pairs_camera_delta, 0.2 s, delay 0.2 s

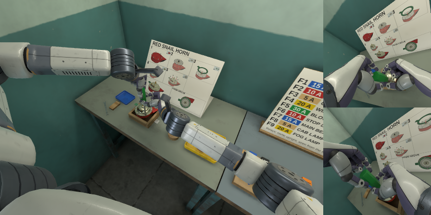R -78 -38 682, -88 -7 48, 39 -68 62, 11, tips 15 29 124, 16 65 125, 7 45 63, -10 43 56, -22 42 51. L -82 -69 652, 0 67 74, -15 73 -66, 24, tips 15 -19 124, 15 -74 125, 6 -43 74, -10 -40 66, -22 -40 59. Base. Head 24 48. Camera 645, 0 -67 -74

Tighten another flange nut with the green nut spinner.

R: position x=+0 y=+0 z=+0 grip=-11 thumb thumb_x=+1 thumb_y=+12 thumb_z=-3 index index_x=+2 index_y=-13 index_z=-4 middle middle_x=+0 middle_y=+0 middle_z=+0 ring ring_x=+0 ring_y=+0 ring_z=+0 little little_x=+0 little_y=+0 little_z=+0 | L: position x=-1 y=+0 z=+0 rotation rx=+0.2 ry=-33.6 rz=-36.9 thumb thumb_x=+0 thumb_y=+1 thumb_z=+0 index index_x=+0 index_y=-1 index_z=+0 middle middle_x=+0 middle_y=+0 middle_z=+0 ring ring_x=+0 ring_y=+0 ring_z=+0 little little_x=+0 little_y=+0 little_z=+0 | base forward=+0 left=+0 turn_left=+0.0 | head pan=-0.1 tilt=+0.0
